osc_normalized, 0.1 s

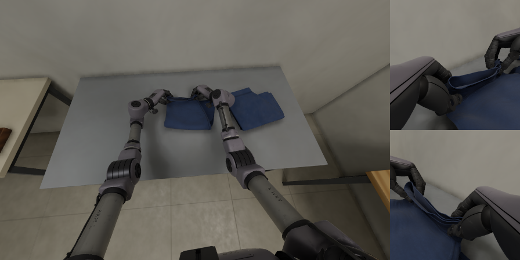R 723 -72 39, 21 52 -83, 85 33 42, 2, tips 14 39 126, 21 56 126, 5 57 127, -11 51 123, -29 52 110. L 724 70 39, 18 -57 -80, -83 35 -43, 1, tips 17 -43 122, 22 -60 126, 5 -59 126, -11 -54 122, -30 -55 110. Base. Head -8 66. Camera 219 -8 689, 40 -6 -91, -14 -99 0

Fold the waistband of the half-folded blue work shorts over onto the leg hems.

[0.000, 0.000, 0.000, 0.000, 0.000, 0.000, 0.32, 0.001, -0.044, -0.002, 0.007, 0.021, -0.007, 0.000, 0.041, 0.004, -0.001, 0.022, -0.005, 0.000, 0.000, 0.000, 0.005, 0.000, -0.003, -0.003, -0.022, 0.001, 0.29, 0.000, 0.039, 0.000, 0.000, -0.027, -0.001, 0.000, -0.006, -0.001, -0.007, -0.033, -0.006, 0.000, 0.000, 0.000, 0.000, 0.000, 0.000, 0.000, 0.000]
